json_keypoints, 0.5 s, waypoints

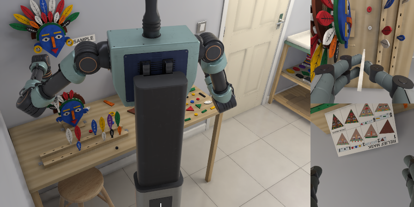R 526 -238 1225, 77 19 -60, -15 98 12, 126, tips 0 -75 146, 12 74 147, -12 74 147. L 438 454 1069, 4 -9 -100, -94 -35 0, 0, tips 0 8 145, 12 -6 147, -12 -8 146. Base. Camera -938 203 1979, 79 -18 -58, -21 -98 1
{"right": {"points": [433.1, -260.5, 1297.9, 537.0, -309.3, 1216.9, 515.0, -165.9, 1234.0], "thumb": [0.0, -74.9, 145.6], "index": [11.5, 73.7, 146.7], "middle": [-11.5, 73.7, 146.7]}, "left": {"points": [434.1, 464.7, 1188.3, 429.1, 450.3, 1068.8, 447.9, 457.2, 1068.9], "thumb": [0.0, 8.1, 144.8], "index": [11.5, -6.4, 146.6], "middle": [-11.5, -7.9, 145.9]}, "base": [0.0, 0.0, 0.000]}

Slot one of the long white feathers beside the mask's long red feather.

{"right": {"points": [433.7, -260.8, 1297.6, 537.6, -309.6, 1216.5, 515.5, -166.2, 1233.7], "index": [11.5, 73.6, 146.8], "middle": [-11.5, 73.6, 146.8]}, "left": {"points": [503.2, 479.3, 1248.0, 509.7, 451.2, 1131.1, 528.3, 458.3, 1132.1], "thumb": [0.0, -11.3, 133.8], "index": [11.5, 10.5, 138.6], "middle": [-11.5, 7.1, 139.2]}, "base": [0.0, -0.1, 0.000]}
